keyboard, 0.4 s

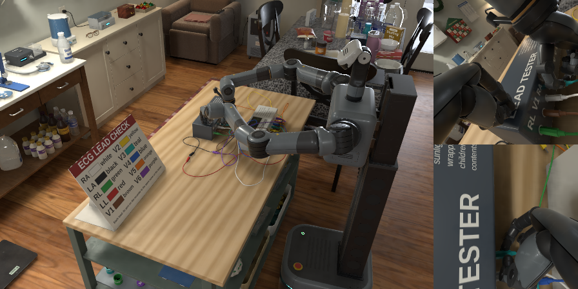R 42 1097 1755, -40 86 -31, 75 51 43, 0, tips 14 35 108, 24 53 110, 6 45 63, -14 43 56. L -44 1030 1689, -9 95 29, 28 30 -91, 0, tips 15 -48 121, 24 -52 125, 6 -53 124, -13 -51 121. Base. Camera 1129, 0 57 82, 100 0 0

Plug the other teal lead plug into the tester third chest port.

R> a3 thumb 1 6 -4 index 0 -5 -4 middle 0 0 1
